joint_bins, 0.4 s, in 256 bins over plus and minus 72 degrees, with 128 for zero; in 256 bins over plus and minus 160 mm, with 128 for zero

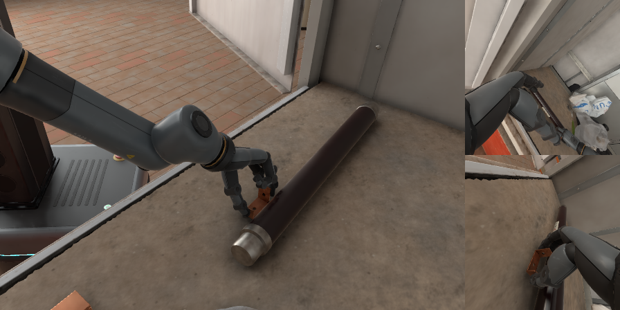R joints 6 64 -51 83 -2 0 27, 516 -392 24, 35 -26 -90, 67 74 5, 52, tips 17 10 124, 26 78 125, 6 79 125, -13 40 66. L joints -6 14 -12 131 47 -59 64, 505 51 336, 4 -97 -24, -96 -10 25, 96, tips 17 13 122, 29 -106 124, 6 -107 125, -18 -107 121. Torso joints 523. Camera 409 -897 520, 9 79 -61, 100 -8 4

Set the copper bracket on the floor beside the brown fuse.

128 130 128 130 128 127 129 95 128 133 127 128 124 128 128 124 127 128 128 126 128 128 128 128 128 128 128 255 128 128 128 128 128 128 128 128 128 128 128 128 128
